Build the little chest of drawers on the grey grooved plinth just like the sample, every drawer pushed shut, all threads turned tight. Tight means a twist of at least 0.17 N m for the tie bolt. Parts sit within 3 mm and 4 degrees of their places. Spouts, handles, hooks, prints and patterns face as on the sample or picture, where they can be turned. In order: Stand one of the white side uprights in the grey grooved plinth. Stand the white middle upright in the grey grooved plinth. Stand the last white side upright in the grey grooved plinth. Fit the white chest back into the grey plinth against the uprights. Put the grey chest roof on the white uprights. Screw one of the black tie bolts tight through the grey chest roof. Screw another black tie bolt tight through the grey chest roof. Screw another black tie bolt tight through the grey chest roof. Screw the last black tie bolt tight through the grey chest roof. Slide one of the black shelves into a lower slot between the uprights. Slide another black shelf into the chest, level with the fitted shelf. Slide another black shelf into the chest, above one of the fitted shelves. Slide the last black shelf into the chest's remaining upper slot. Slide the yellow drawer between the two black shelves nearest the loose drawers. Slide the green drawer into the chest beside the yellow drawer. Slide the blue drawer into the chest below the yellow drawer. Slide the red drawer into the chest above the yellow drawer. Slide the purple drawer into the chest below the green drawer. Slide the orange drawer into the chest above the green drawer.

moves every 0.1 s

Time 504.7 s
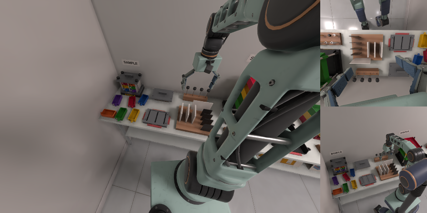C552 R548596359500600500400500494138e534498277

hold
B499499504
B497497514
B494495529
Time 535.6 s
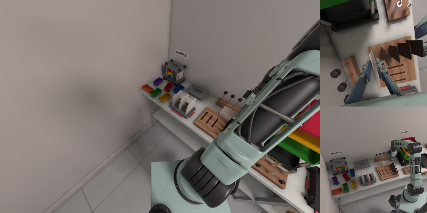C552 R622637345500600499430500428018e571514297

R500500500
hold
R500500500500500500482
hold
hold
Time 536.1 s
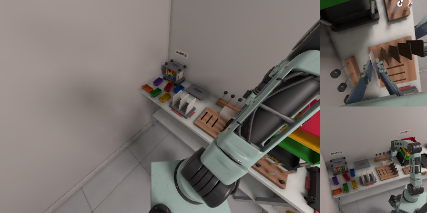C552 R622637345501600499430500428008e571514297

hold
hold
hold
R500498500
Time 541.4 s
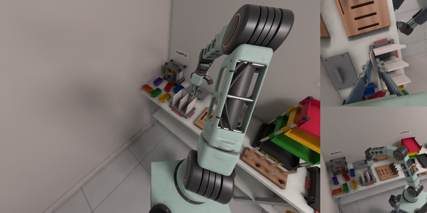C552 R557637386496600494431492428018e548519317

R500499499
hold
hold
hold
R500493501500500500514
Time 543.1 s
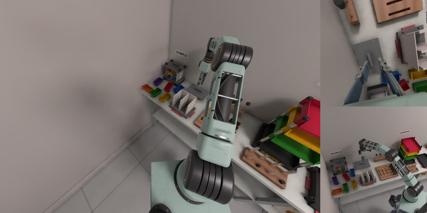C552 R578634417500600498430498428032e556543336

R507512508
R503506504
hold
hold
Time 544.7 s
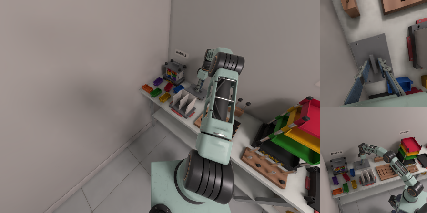C552 R580650420500600500430500428032e558552339

R500500500500500500468
hold
hold
hold
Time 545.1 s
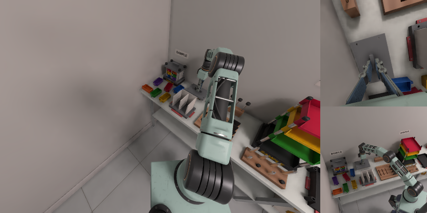C552 R580650420500600500430500428013e558552339

hold
hold
hold
hold
R500495500
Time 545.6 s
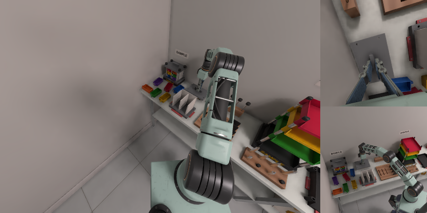C552 R580650420500600500430500428012e558552339

R499486499
R499471499
R498457498501500500500
R497449498
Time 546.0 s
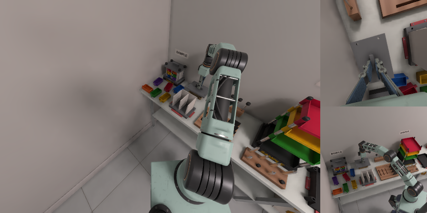C552 R579640419500600500430500428012e557546337

R497446497
R494450494
R489454488500500501500
R481466479500500502500
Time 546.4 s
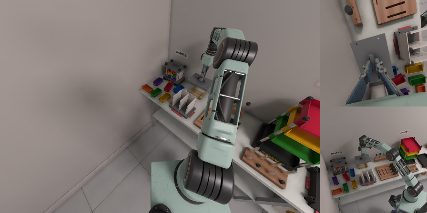C552 R576619416499600501430500428012e555536331

R472482469500500502500
R466495461499500503500
R463498459499500503500
R463499460499500504500
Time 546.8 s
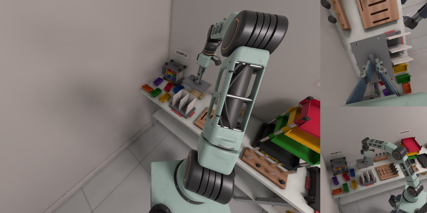C552 R563615401496600501430498428012e549519318

R463499460498500504500
R466500462498500504500
R468501465499499503500
R476504473499499502500
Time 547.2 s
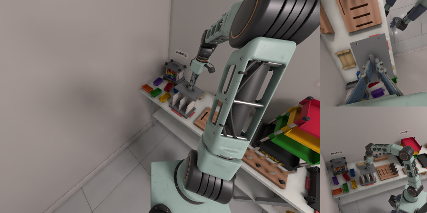C552 R548615385491600500431494428012e544509305

R486509486
R496509496
hold
R501499500
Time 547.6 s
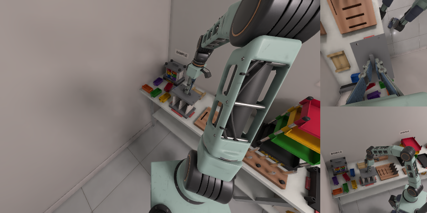C552 R544619381490600499431492428012e543509304

hold
hold
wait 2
R500503500
R500508501
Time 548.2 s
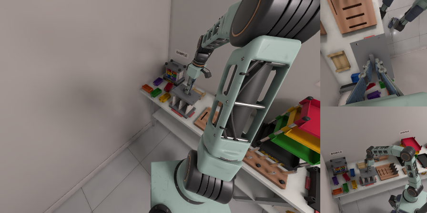C552 R544620381491600499431493428012e543509304

R500509501
R500507500
R500505499501500500500
R500503500
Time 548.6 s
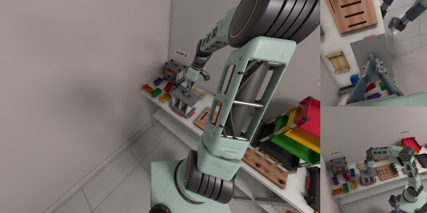C552 R544624381491600499431493428012e544510306

hold
hold
hold
R499498498
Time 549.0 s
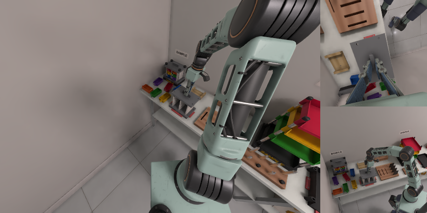C552 R544624381491600500431493428012e544510306

R498498497
R496498497
R496498498
R496499498
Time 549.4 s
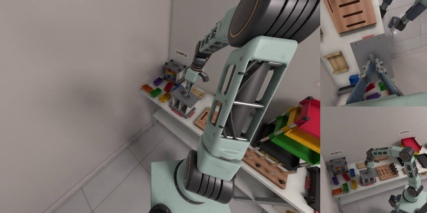C552 R543624380491600500431493428012e543509305

R497499498500500499500
R497500499500500497500
R498500500501500495500
R498501500501500495500
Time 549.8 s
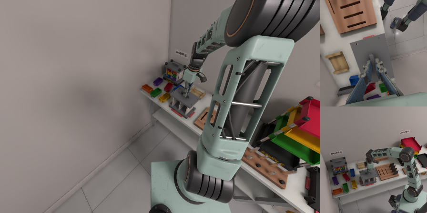C552 R542625380496600500431498428012e541509305

R498501500500500496500
R499502500
R500502500499500499500
R501501500500500499500
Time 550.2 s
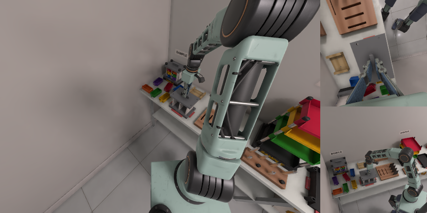C552 R541626380499600499431499428012e540509306

R500500500
R500500499
hold
hold
hold
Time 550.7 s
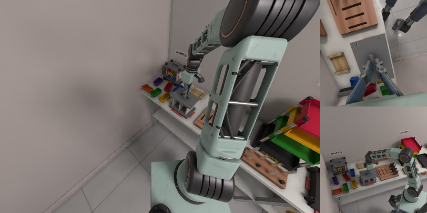C552 R542627380500600500431500428012e539509306

R500501500500500500524
hold
hold
hold
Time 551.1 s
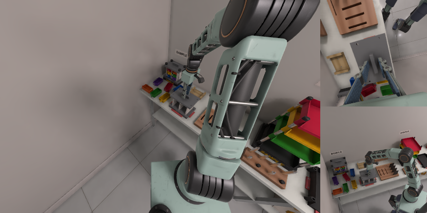C552 R542627380500600500431500428037e539509306

hold
hold
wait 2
R500492500
R500481500500501500500
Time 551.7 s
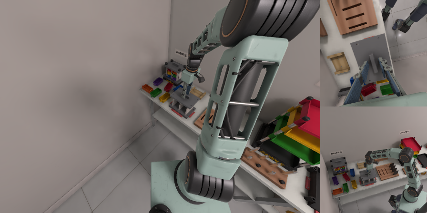C552 R542625380500600500431500428036e539509305

R504468500500503500500
R511463500500507500500
R527476500500518500500
R542493500500528500500
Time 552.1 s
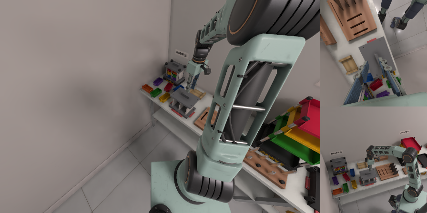C552 R550613380501600500418500443036e539506301

R551503501500534501500
R553504501500535500500
R552504500500535500500
R552504500500535500500
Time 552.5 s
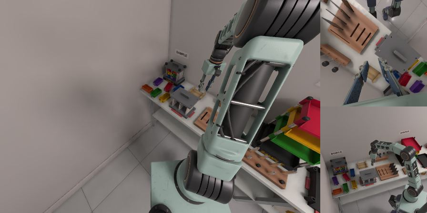C552 R572614380500600500400499492036e545509304

R553504500500535500500
R552504501500534499500
R552503501500535499500
R551503501500534499500
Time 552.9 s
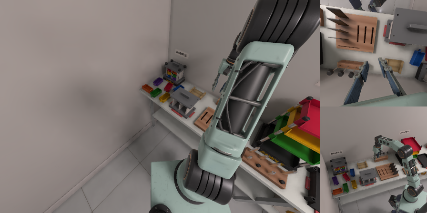C552 R595616381499600499410500543036e552514310

R550504504500531499500
R546504509500526499500
R541504517500517499500
R531505523
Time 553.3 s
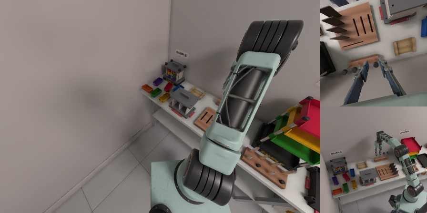C552 R614618386499600498428501570036e560524319

R519507518501501499500
R509509509
R503506503
hold
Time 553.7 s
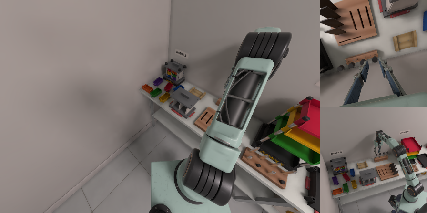C552 R618621390500600499428501570036e565531323

hold
R499499500500500500500
hold
R500500500
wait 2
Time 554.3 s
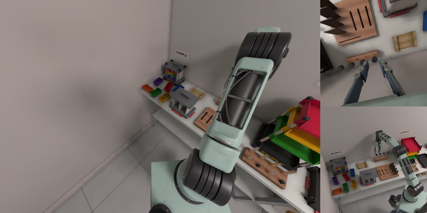C552 R617621390500600499428501570036e565531323

R500505500
R499511501
R499516502
R499517501
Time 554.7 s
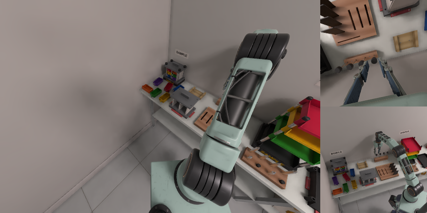C552 R617625390500600499428501570036e565532324

R499515500
R499510500
R500505501
hold
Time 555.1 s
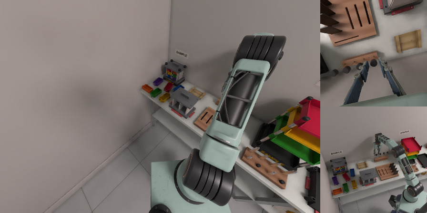C552 R617629391500600499428501570036e565533325

hold
hold
R500499499500500500463
hold
R500500500
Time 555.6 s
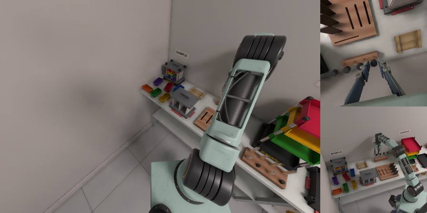C552 R617629390500600499428500570024e565533325

hold
hold
hold
R500496500
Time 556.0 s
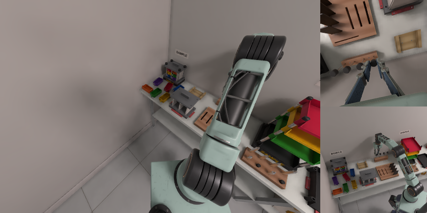C552 R617629391500600499428501570022e565533325

R500487500
R500474500
R500461500
R495454500
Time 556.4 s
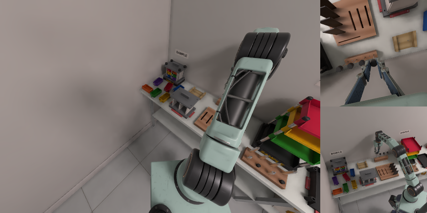C552 R617619391500600499428501570022e564531323

R487453500
R475459500
R465463499500500501500
R460466499500498501500
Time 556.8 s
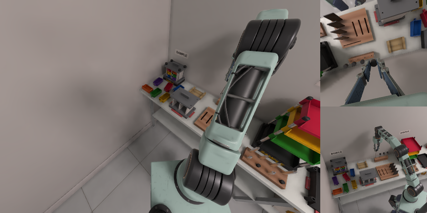C552 R607601390500600500428500570022e558523318

R459468500500494500500
R460474501499484500500
R463483502499469501500
R468491504499457501500
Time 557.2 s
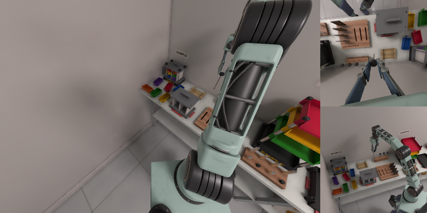C552 R590589391500600500413500549022e550516313

R470495504499451500500
R470497504499449500500
R471497504500449501500
R471497505500448501500
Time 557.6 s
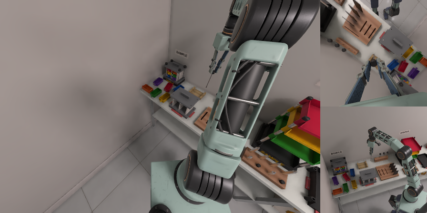C552 R577588393500600499403500476022e548513310

R471496504500448500500
R471497504500449500500
R471497504500449500500
R471497505500449500500
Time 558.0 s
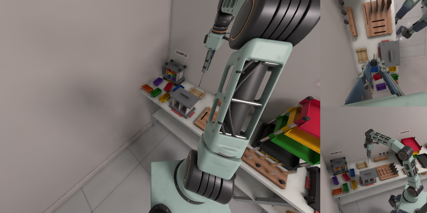C552 R564586394501600500447500415022e546512308

R470497505499448500500
R470497505499448500500
R471497504500448500500
R471496504500449501500
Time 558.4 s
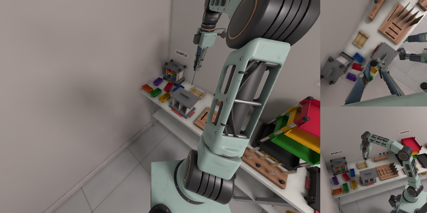C552 R552585396501600500522500402022e545512308

R471496504499449501500
R473497504499451501500
R475498504500455501500
R479500503500462501500
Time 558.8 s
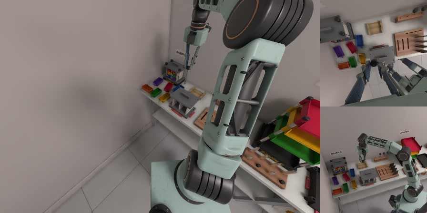C552 R540583398500600500581500442022e544513310

R483505503500470500500
R489510502500480500500
R495512501500490500500
R499510500
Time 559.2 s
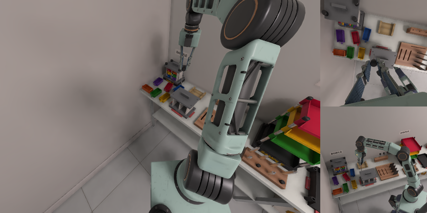C552 R535587399500600500596500470022e544514312

R500506500
hold
hold
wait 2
R500505501
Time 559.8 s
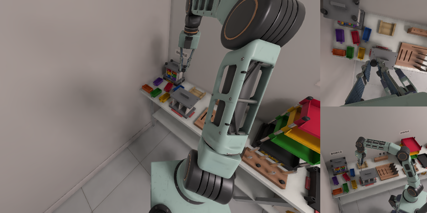C552 R535588399500600500596500471022e545514312

R500511503
R500516505500500501500
R500517505
R500515503
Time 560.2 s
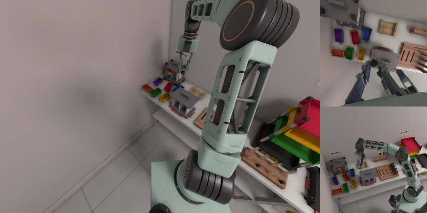C552 R534594400499600499596501471022e545515314

R500513501
R500511500
R500509500
R500505500
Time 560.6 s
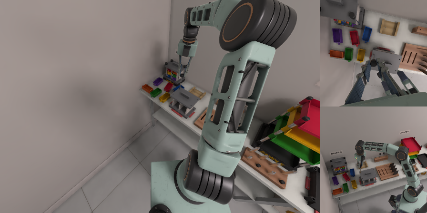C552 R534599401499600500596501470022e546516315

hold
hold
R500508500
R500518500
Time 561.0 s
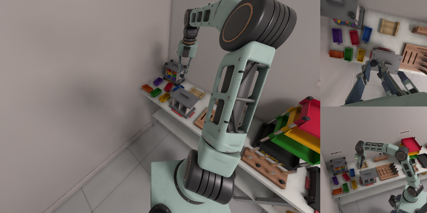C552 R534601401499600500596501470022e546516315

R500531500
R500539501
R500541500
R499537500
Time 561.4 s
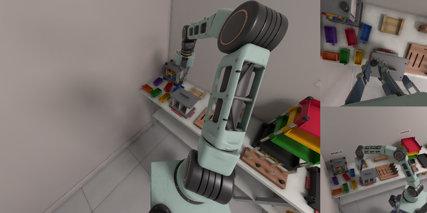C552 R534616401499600499595501470022e547519318

R500527500
R500518500
R500512500
R500510500
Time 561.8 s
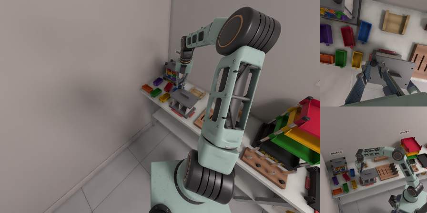C552 R534625401499600500596501470022e548522321

hold
R500502500
hold
hold
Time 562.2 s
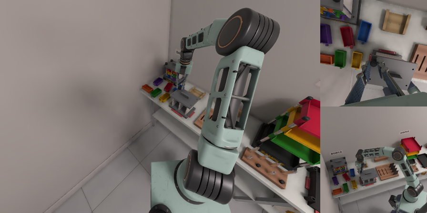C552 R534626401499600500596501470022e548522321

R500502500500517500500
R500502500499535500500
R499502500499548500500
R499502500499557500500
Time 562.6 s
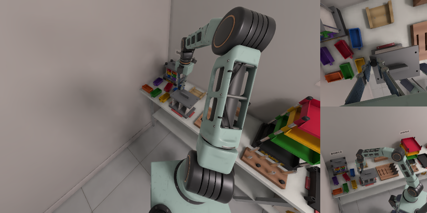C552 R534626401498600500566501425022e545521321

R499502500499560500500
R498501500499560500500
R498501501499560500500
R498501501499561500500
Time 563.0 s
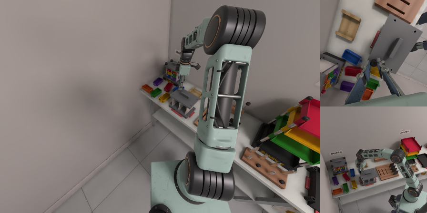C552 R535626400499600500483500401022e538520321

R498501502499561500500
R498501502499560501500
R498501502499560501500
R498500502499560501500
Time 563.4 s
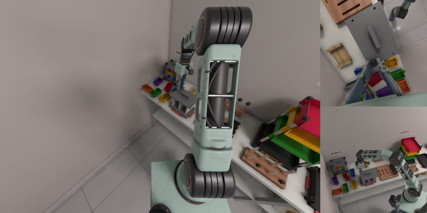C552 R535627400499600500413499451022e532519321

R498500503499560501500
R498500503500560501500
R498500503500560501500
R499500503500561501500
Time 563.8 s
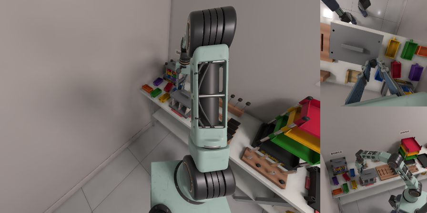C552 R534627400499600499407500537022e526520321

R499500503501561501500
R499500503501561500500
R499499502501560500500
R500499502501560501500
